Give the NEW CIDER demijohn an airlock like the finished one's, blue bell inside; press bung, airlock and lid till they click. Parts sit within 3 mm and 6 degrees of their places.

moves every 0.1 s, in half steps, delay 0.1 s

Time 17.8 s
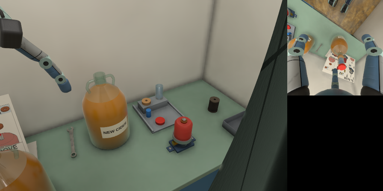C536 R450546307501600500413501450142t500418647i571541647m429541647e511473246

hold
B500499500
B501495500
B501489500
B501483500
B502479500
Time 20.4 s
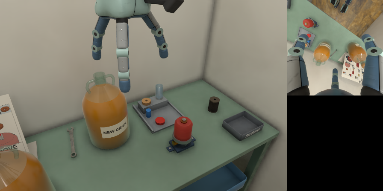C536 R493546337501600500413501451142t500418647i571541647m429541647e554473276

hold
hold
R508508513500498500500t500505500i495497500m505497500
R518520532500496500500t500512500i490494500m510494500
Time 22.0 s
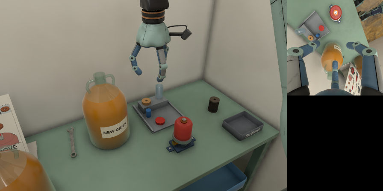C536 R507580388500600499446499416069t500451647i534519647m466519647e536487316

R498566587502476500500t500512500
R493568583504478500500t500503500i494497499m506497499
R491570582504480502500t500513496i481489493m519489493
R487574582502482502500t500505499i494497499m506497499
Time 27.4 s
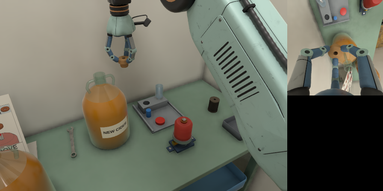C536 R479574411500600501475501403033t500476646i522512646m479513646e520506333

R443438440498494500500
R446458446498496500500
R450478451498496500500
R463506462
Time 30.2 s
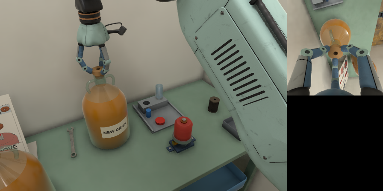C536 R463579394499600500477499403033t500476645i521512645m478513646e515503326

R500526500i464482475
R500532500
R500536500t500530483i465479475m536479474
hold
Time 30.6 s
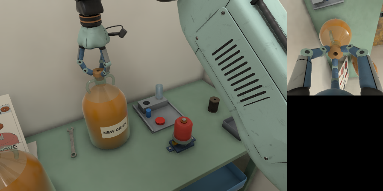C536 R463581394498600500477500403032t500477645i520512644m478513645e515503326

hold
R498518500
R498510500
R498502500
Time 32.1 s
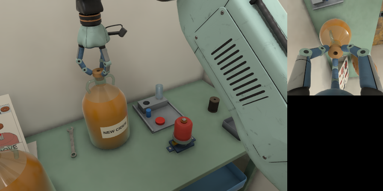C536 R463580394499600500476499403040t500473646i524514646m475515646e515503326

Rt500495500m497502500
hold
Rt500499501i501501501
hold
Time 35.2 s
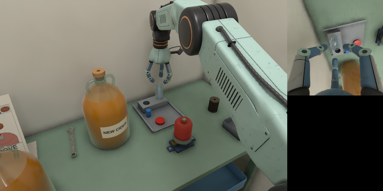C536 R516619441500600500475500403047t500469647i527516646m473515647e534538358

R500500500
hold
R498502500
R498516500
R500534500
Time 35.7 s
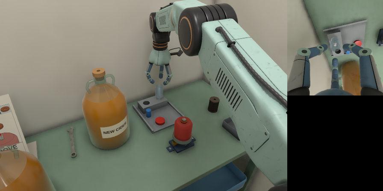C536 R516620441500600500475500403047t500469647i527516646m473515647e534539358

R500550500
R500558500
R500554500
R500542500
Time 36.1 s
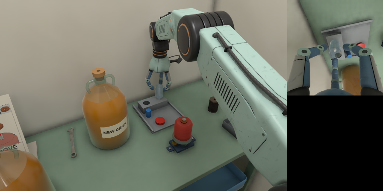C536 R516631441500600500475500403047t500469647i527516646m473515647e533544360

R500528500
R500518500
R500508502
hold
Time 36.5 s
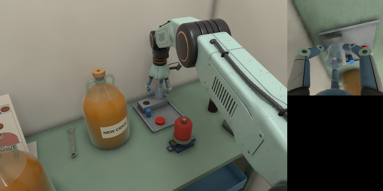C536 R516636441500600500475500403047t500469647i527516646m473515647e533547360

hold
hold
Rt500505500i496498500m505498500
hold
Rt500505500i496498500m505497500
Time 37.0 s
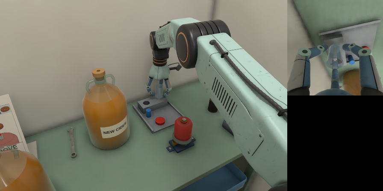C536 R516636441500600500475500403040t500472647i525514646m476514647e533547360

Rt500505500i496498500m504497500
Rt500505500i496498500m504497500
Rt500505500i496498500m505497500
Rt500501499i499499499m502499499
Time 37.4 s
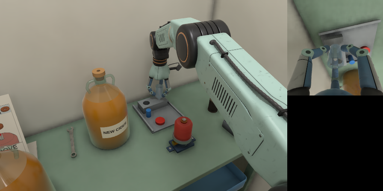C536 R516636441500600500475500403033t500476647i522513647m479512647e533547360

R500502498t500513494i485491492m516490491
Rt500525487i471483481m530482480
R500500500t500532481i463478472m537478470
R500490500m536479471
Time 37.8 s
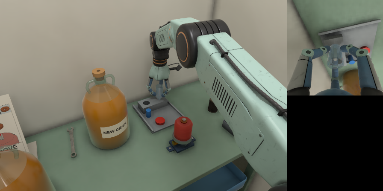C536 R516637441500600500475500403029t500478646i520512645m481511646e533547360

R500476500t500529483i466480476m534481475
R500460500t500523488i473483483m527484482
R500448500t500522489i474484484m526484483
R498434496
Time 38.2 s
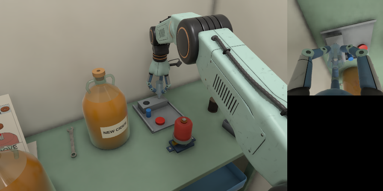C536 R516629441500600500475500403029t500478646i520512646m481511646e533543359

R489414491
R480406482
R473402475
R466406470t500524488i472482482m528484482
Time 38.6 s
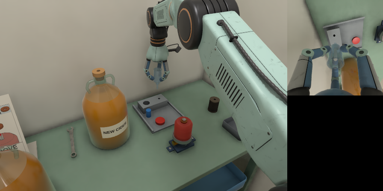C536 R511606436500600500475500403029t500478646i520512646m481511646e532530354

R460408464
R457414461498498500500t500527485i469480478m531482477
R453416459500496500500t500524488i472482482m528483482
R449418455500496500500t500523488i473483483m527484482
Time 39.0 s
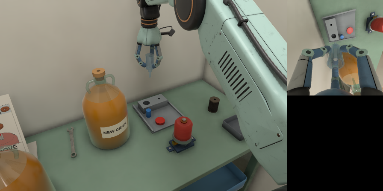C536 R502589429500600501476501403029t500478646i520512646m482511646e529517346

R446422454498494500500m526484483
R444424452498494500500t500524488i472483482m528483482
R442426448498494500500t500523488i473483483m527484482
R442430446498494500500m526484483
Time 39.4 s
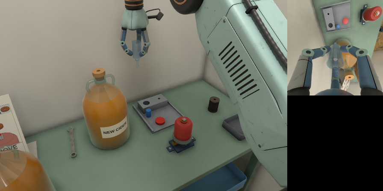C536 R488570417500600500481500402029t500478646i520512646m482511646e525509338

R440434446500494500500t500525486i470481480m530482480
R437438445500492500500t500528484i467480476m533481476
R435442443498494500500t500523488i473483483m527484482
R433450443498494500500t500524488i472482482m528483482
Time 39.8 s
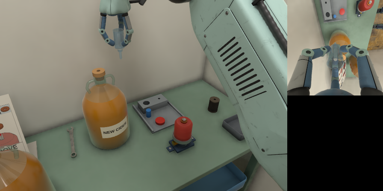C536 R476558406500600501485501401029t500478646i520512646m482511646e520504331

R435464443t500527485i469480478m531481478
R446484450498498500500t500526486i470481479m530482479
R460506464t500522488i474483483m526484483
R475520479500498500500t500522489
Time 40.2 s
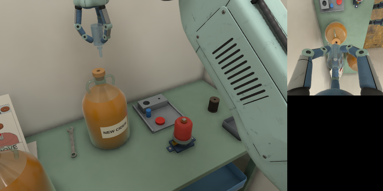C536 R464554395500600500487500401029t500478646i520512645m482511646e515503326

R489526491
R498522496
R500512500
hold
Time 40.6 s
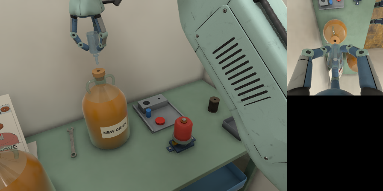C536 R462558394500600500488500401029t500478646i520512646m481511646e515502325

hold
R498514500
R498526502
R498526502
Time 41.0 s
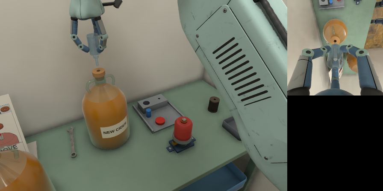C536 R462561394500600500488500401029t500478646i520512646m481511646e515502325

R498520500
R500516500
R500514500
R500516500
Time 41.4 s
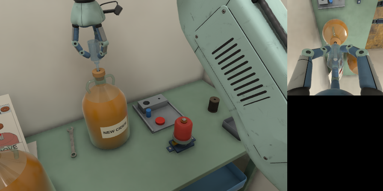C536 R462565394500600500488500401029t500478646i520512646m481511646e515502325

R500518500
R500520500
R500522500
R500520500
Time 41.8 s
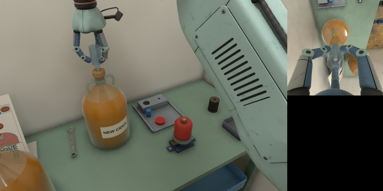C536 R462570394500600500488500401029t500478646i520512646m481511646e514502325

R500516500
R500516500
R500518500t500524487i472482482m528483482
R500522500t500527485i469480479m531482478
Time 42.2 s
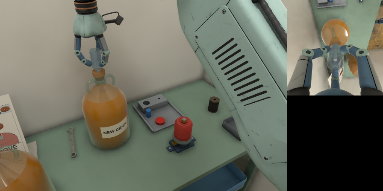C536 R462572394500600501488501401029t500478646i520512645m481511646e514502325

R500526500t500530483i466478475m534480475
Rt500531482i464479473m536479472
R500524500
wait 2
R500516500
R500508500
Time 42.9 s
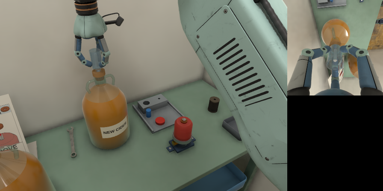C536 R462572394500600501488501401028t500478646i520512645m482511645e515502325

R500502500
R500496500
R500494500
Rt500529484i466480476m534480475
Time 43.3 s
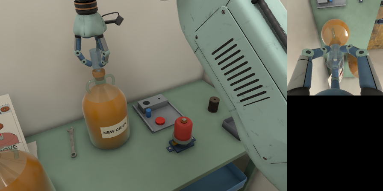C536 R462572394500600500488500401028t500478646i520512645m482511645e514502325

Rt500529483i465480475m534480474
Rt500531482i464479473m536479472
Rt500524487i471483481m529483480
Rt500508496i489493495m511494495
Rt500499500i501500500m499500500
Rt500497500i502501500m497501500
Rt500496500i504502500m496502500
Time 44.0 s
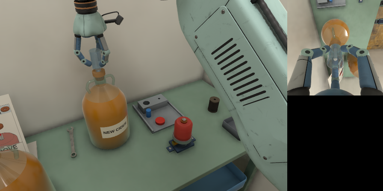C536 R462571394500600500488500401034t500475646i522513646m479512646e515502325

Rt500494500i505503500m494504500
hold
hold
Ri501500500
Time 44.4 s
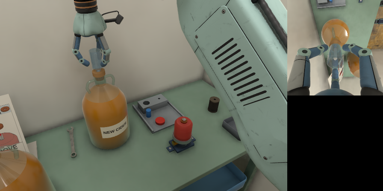C536 R462571394500600500488500401046t500469646i527516646m473516646e515502325

Rm499500500
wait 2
R500484500t500504500i497498500m504498500
R500464500
R500450500t500504500i497498500m504498500
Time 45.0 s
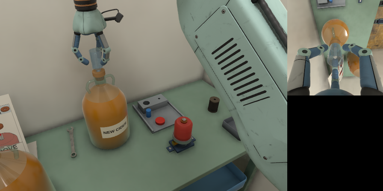C536 R462566394500600500488500401039t500473646i525514646m476514646e515502325

R500442500t500504500i497498500m504498500
R502442502500502500500i497498500
R509446505500504500500m503498499
R526456517500506500500t500510496i487493495m513492494
